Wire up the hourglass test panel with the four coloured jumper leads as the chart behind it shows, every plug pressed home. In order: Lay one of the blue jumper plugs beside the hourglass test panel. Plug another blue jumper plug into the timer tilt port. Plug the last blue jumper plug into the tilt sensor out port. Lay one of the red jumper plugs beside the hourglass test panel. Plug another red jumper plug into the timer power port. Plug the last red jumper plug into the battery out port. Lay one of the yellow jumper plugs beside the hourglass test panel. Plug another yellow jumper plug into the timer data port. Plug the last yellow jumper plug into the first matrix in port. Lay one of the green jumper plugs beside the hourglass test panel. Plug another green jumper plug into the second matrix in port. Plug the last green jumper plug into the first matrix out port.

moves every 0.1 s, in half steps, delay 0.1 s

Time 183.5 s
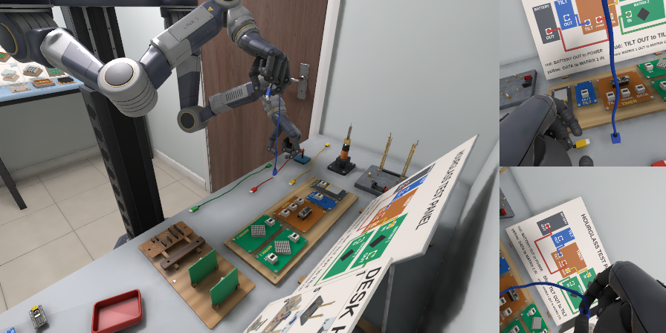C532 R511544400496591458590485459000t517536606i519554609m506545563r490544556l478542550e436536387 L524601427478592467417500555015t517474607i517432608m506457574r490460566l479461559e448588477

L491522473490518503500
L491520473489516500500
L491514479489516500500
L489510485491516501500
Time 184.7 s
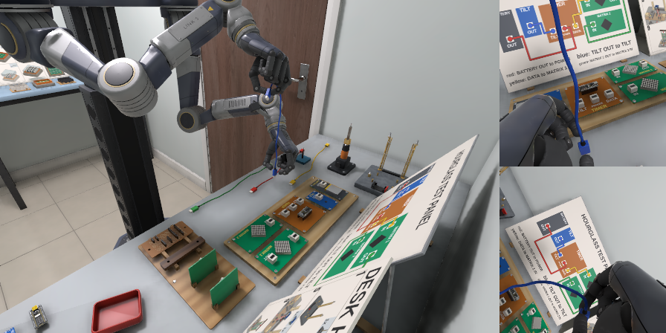C532 R511544400496591458590485459000t519535607i519554608m506545563r490543556l478542550e436536387 L519608416470587462430507571013t518473607i517433608m506457574r490460566l479461559e447589478

Lt500496500i501505500
Lt500497500i501505500
Li500505500
Lt500498500i500505500
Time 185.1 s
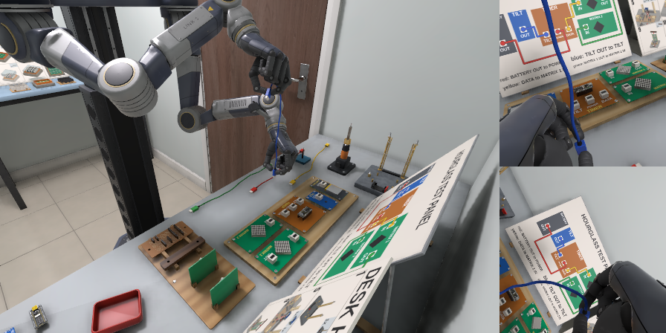C532 R511544400496591458590485459000t519535607i519554608m506545563r490543556l478542550e436536387 L518608416469587462433508574005t518468607i518439608m506457574r490460566l479461559e448589478

Lt500498500i500505500
Lt500497500i501505500
Lt500497500i501505500
Li500503500
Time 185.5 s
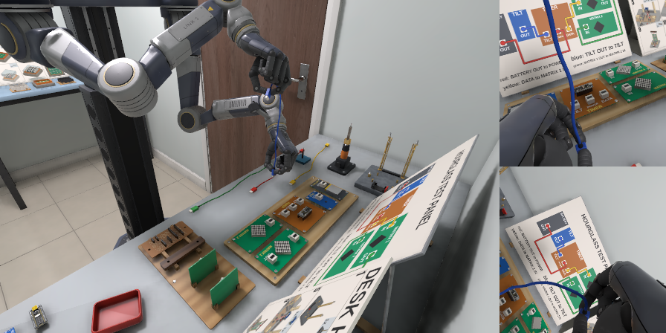C532 R511544400496591458590485459000t519535607i519554608m506545563r490543556l478542550e436536387 L518608416469587462433508574000t518466607i519445608m506457574r490460566l479461559e448589478

Lt501494496i501506496m500500499r500500499l500500499
Lt502487491i503513490m500500497r500500497l501500497
Lt502481487i504517486
L496498499t502482488i504517487m500500497r500500497
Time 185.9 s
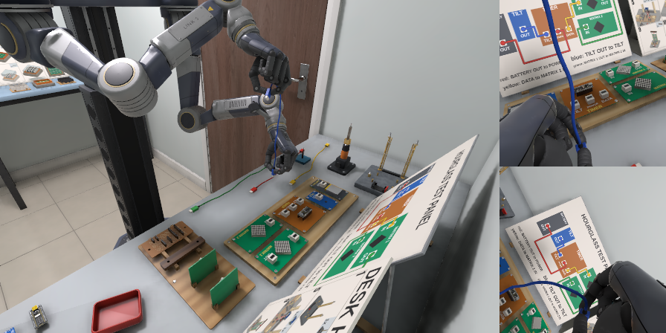C532 R511544400496591458590485459000t519535607i519554608m506545563r490544556l478542550e436536387 L518608416469587462433508574000t518465606i519446608m506457572r490460564l479461558e448589478

Lt502480488i504518487m500500497r500500497l501499498
Lm500500497l501499498
Lm500500497r500500497l500500498
Li504519486m500500497r500500497l500500498
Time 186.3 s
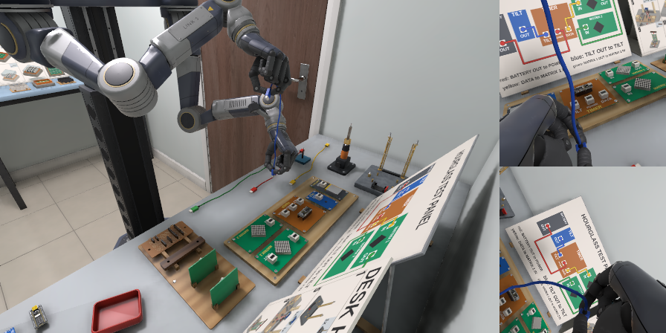C532 R511544400496591458590485459000t519535607i519554608m506545563r490544556l478542550e436536387 L518608416469587462433508574000t518465606i519446608m507457569r490460561l479460555e448589478

R498522495508502495500 L503492497500498500500
R498564484526508488500 L514478490502494501500m500500497r500499497l500499498e511490472
R496594477535512486500 L532470478503492499500e522482453
R495602473539512483500 L551472466503490499500
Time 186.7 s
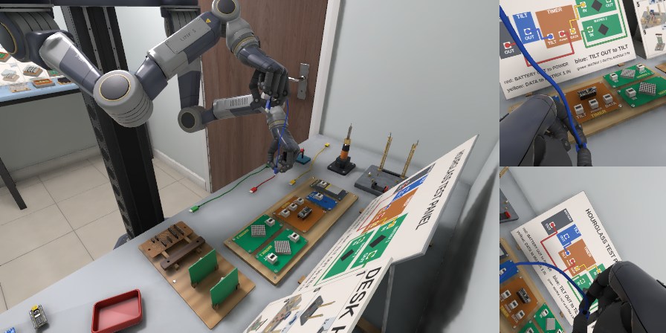C532 R511554399500595470587486453000t519535607i519554608m506545563r490544556l478542550e433542385 L521605414470588462431508572000t518465607i519446608m507457566r491460558l479460553e449588475

R497602475539512483500 L564478460503490499500m500499498r499499499l500499499
R496600477539514483500 L569486460503490499500
R497600480539514483500e432570498 L568494462503490497500
R496602477539512483500 L568502462503490497500m500499499r500498499l500499499
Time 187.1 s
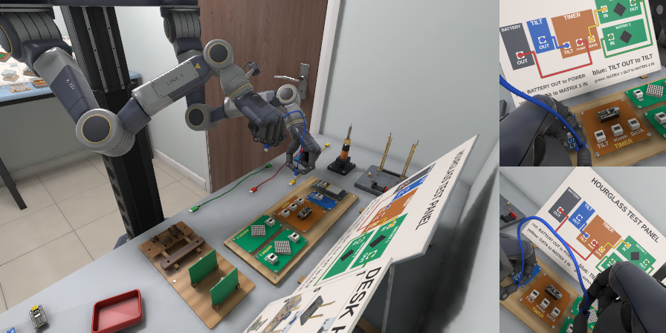C532 R511577394511599499580491441000t519535607i519553608m506545563r490544556l478542550e420560383 L536602405473588462426506567000t518465607i519446608m507456563r490459557l478459551e458581463

R495592479537512482500 L558504466503490497500
R496572483537512482500 L536504479503488497500
R495544490529510485500t501519488i505481484 L522514487501490498500
R496516494514506492500 L520528486
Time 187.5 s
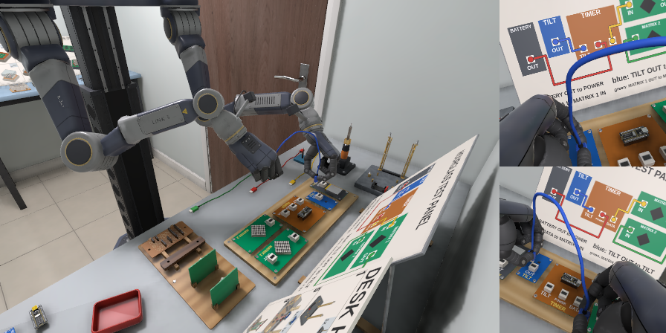C532 R512595391525593526574499433000t519535607i519553608m506545563r490544556l478542550e406573385 L547603399477590462421506561000t518465607i519446608m507455563r490457556l478458551e466575457

R498502499 L519526490
L508512495
hold
hold
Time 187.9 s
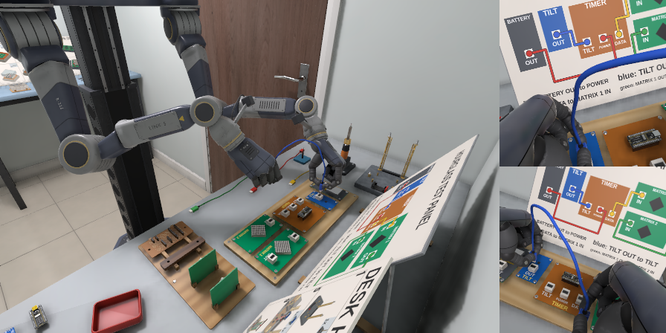C532 R512596391527592528573500431000t519535607i519553608m506545563r490544556l478542550e404575386 L550608397477589462421506560000t518465607i519446608m507455563r490457556l478458551e469574456

hold
L499512502499516497500
L499522502499530497500
L499516502498524499500
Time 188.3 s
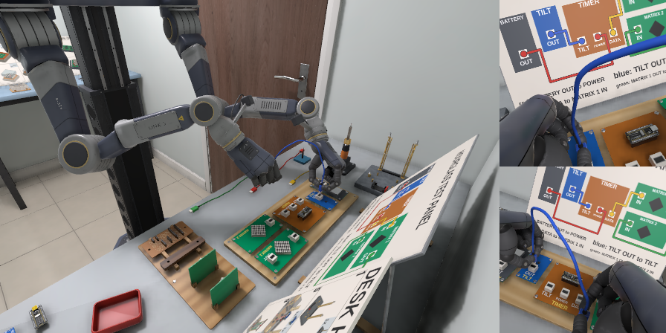C532 R512596391527592528573500431000t519535607i519553608m506545563r490544556l478542550e404575386 L550610397475590463426507567000t518465607i519446608m507455563r490457556l478458551e470573457

L499510502498512499500
L497504501
L496506500503504499500
L496512500506510496500
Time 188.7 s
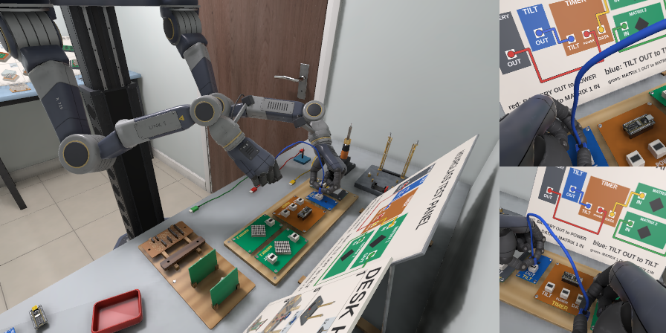C532 R512596391527592528573500431000t519535607i519553608m506545563r490544556l478542550e404575386 L550611397473589465432508573000t518465607i519446608m507455563r490457556l478458551e474572457

L493518502507512494500
L493520502503498497500
L492520503499482502500
L494522504494472511500
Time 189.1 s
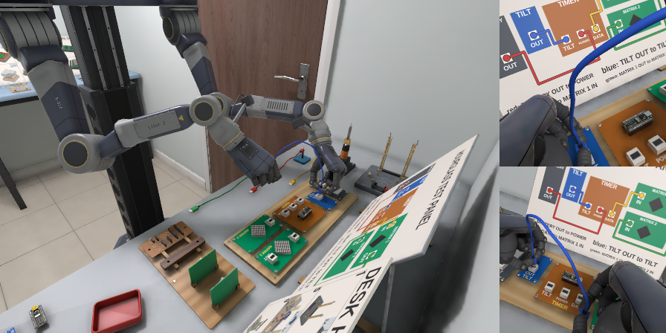C532 R511596391527592528573500431000t519535607i519553608m506545563r490544556l478542550e404575386 L550612397475591467433509574000t518465606i519446608m507455563r490457556l478458551e475571458

L496522505487472517500
L494522504497492507500
L493520502508516497500
L493520502508516497500
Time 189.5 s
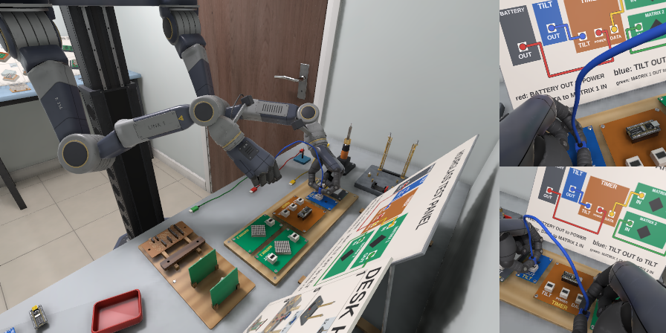C532 R511596391527592528573500431000t519535607i519553608m506545563r490544556l478542550e404575386 L550613397475588460425508566000t518465606i519446608m507455563r490457556l478458551e471574458

L493518502504506500500
hold
hold
hold
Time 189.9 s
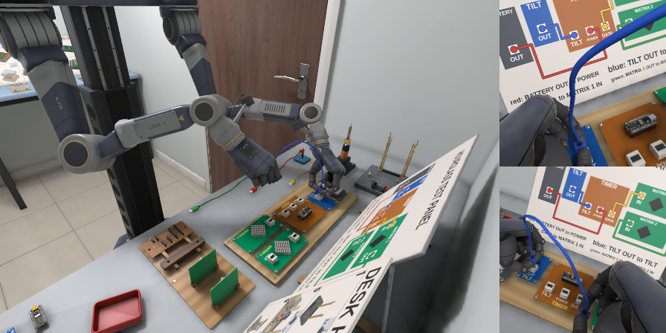C532 R512596391527592528573500431000t519535607i519553608m506545563r490544556l478542550e404575386 L550613397474589463429508570000t518465606i519446608m507455563r490457556l478458551e473573458

L495518502496518509500
L497520501491528514500
L497518503492492510500
L492516505500450504500e425540495
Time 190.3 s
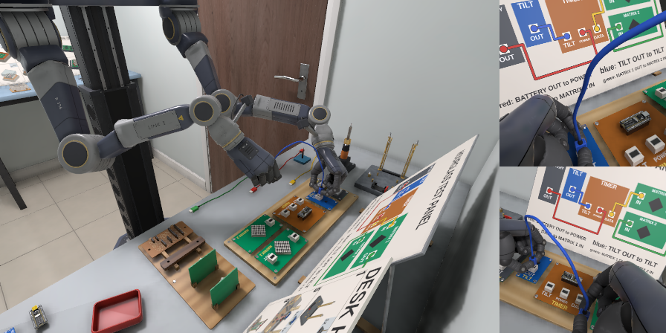C532 R512596391527592528573500431000t519535607i519553608m506545563r490544556l478542550e404575386 L550614397466586461435508576000t519465606i519446608m507455563r490457556l478458551e479569458

L490514503514454490500
L490514498527486480500
L494512498522528483500
L496510499507558494500
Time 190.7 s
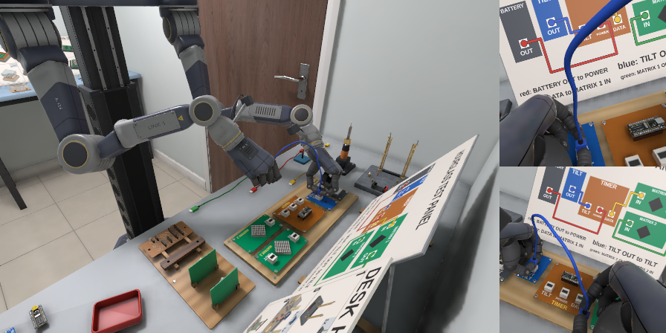C532 R511596391527592528573500431000t519535607i519553608m506545563r490544556l478542550e404575386 L550614397482592466422508562000t518465606i519446608m507455563r490457556l478458551e467575457

L499510504495532507500
L500512506489488513500
L498512506492480510500
hold
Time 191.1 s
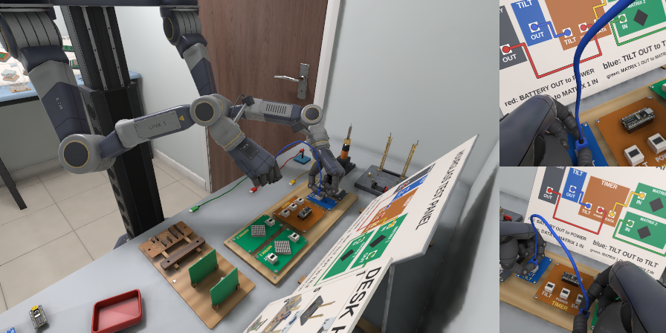C532 R512596391527592528573500431000t519535607i519553608m506545563r490544556l478542550e404575386 L550614397474590465430508571000t519465606i519446608m507455563r490457556l478458551e473572458

hold
hold
L499514504507526494500
L499516502511542487500
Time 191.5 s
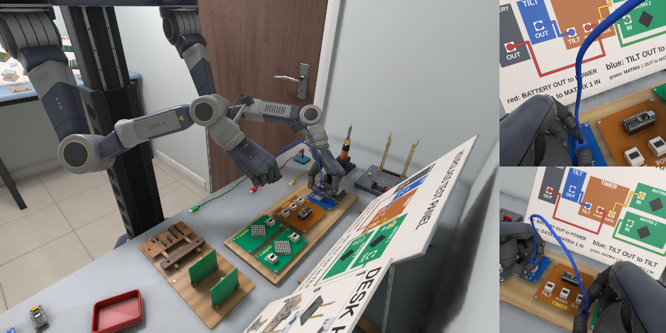C532 R511596391527592528573500431000t519535607i519553608m506545563r490544556l478542550e404575386 L550615397474590465431508572000t519465606i519446608m507455563r490457556l478458551e473573458

L500518504510496491500
L500518506504442500500
L499516508489446513500
L503514510476480523500
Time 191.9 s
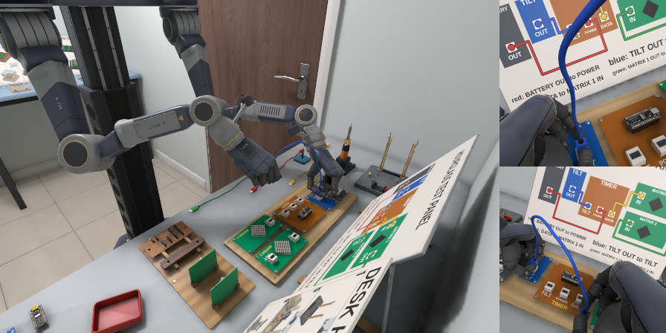C532 R511596391527592528573500431000t519535607i519553608m506545563r490544556l478542550e404575386 L550615397481592466423508564000t519465606i519446608m507455563r490457556l478458551e470574458

L503516508482518519500
L503512503493546508500
L502510501499558502500
L500510504504534495500
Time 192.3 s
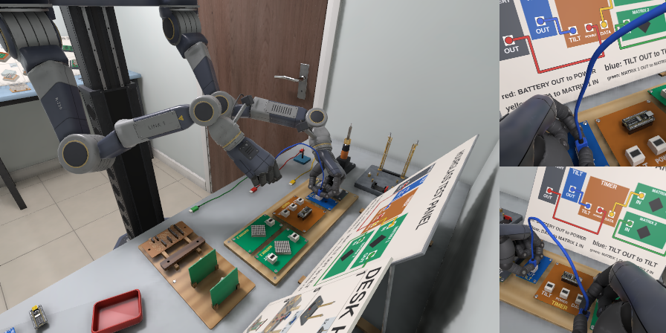C532 R511596391527592528573500431000t519535607i519553608m506545563r490544556l478542550e404575386 L550616397464585462436507576000t520465606i519447608m507455563r490457556l478458551e478571459

L498512506509490488500e467520492
L496512505509470486500e435538490
L496512505
L496512505503494499500
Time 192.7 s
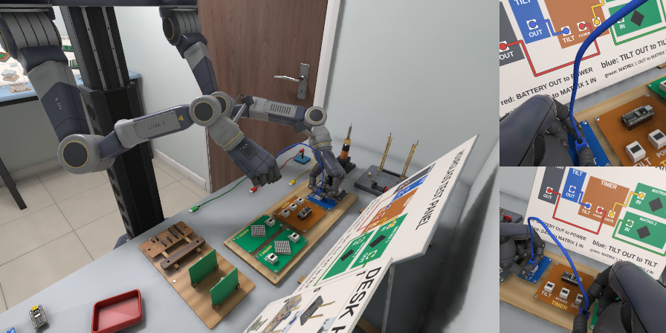C532 R511596391527592528573500431000t519535607i519553608m506545563r490544556l478542550e404575386 L550616398472589465434508574000t520465606i519446608m507455563r490457556l478458551e477571458

Rt500519489 L496512505502498501500
hold
L498514506
L498518506
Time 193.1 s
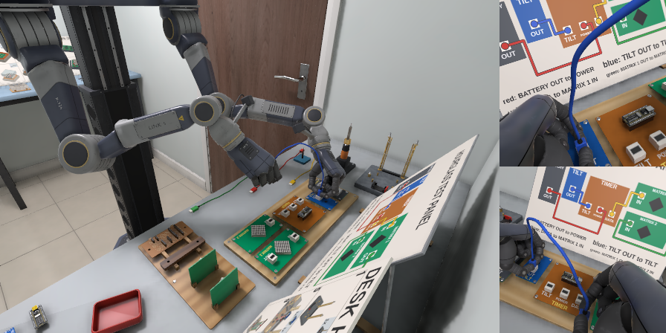C532 R512596391527592528573500431000t518535607i519554608m506545563r490544556l478542550e404575386 L550616398472589465433508574000t520465606i519447608m507455563r490457556l478458551e475572458

L499516504
L497508503502496501500
L497502501502492501500
L497498501500492500500
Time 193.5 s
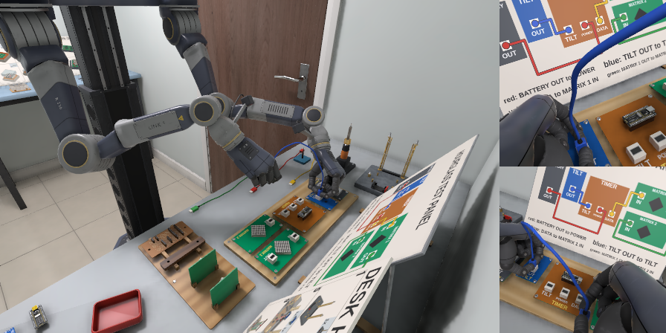C532 R512596391527592528573500431000t517535607i519554609m506545563r490544556l478542550e404575386 L550616398473590465432508573000t520465606i519447608m507455563r490457556l478458551e475572458

R497498501 L497496501500494500500
hold
L498496499
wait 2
Lt500488494i502511493
